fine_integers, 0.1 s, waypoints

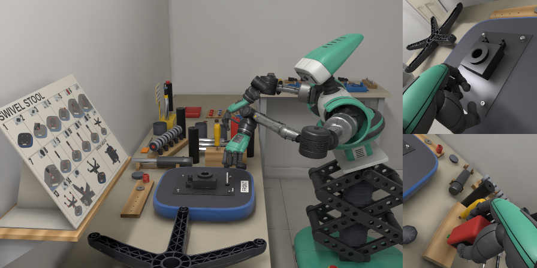R 535 4 183, 0 0 -100, 100 3 0, 48, tips 15 17 124, 21 78 125, 4 82 125, -12 83 122, -27 84 109. L 544 294 112, 6 -2 -100, -50 -86 -1, 11, tips 18 -29 106, 17 -65 108, 7 -43 74, -10 -40 66, -21 -39 59. Base. Camera 494 1842 777, 10 -94 -32, -99 -10 -2
53457,440,18279,-21880,-22533,-47,4792,1550,1713,12422,2092,7828,12523,414,8182,12540,-1237,8300,12167,-2728,8447,10923,54415,29389,11243,30298,-8162,1025,1061,1755,-2872,10627,1739,-6544,10785,661,-4323,7426,-967,-4006,6609,-2148,-3926,5915,0,0,0

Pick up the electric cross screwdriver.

53477,435,16520,-21887,-22528,-59,5487,1523,1133,12436,2092,8089,12516,413,8162,12538,-1241,8279,12165,-2731,8470,10929,54409,29389,11188,30366,-8189,882,1046,1762,-2938,10685,1710,-6546,10775,609,-4323,7374,-961,-4011,6580,-2104,-3926,5826,18,7,0
